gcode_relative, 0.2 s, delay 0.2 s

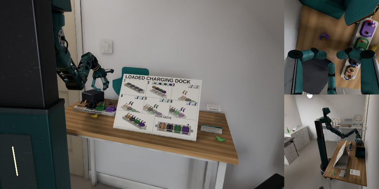R 621 -72 104, -11 -23 -97, -89 46 -1, 28, tips 0 -22 137, 19 11 137, -19 11 136. Base. Camera -661 -396 446, 96 4 -27, 5 -100 3

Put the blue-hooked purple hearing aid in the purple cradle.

G91 G1 X1.3 Y-2.2 Z-8.0 A1.7 B-0.8 C-1.3 S28.0
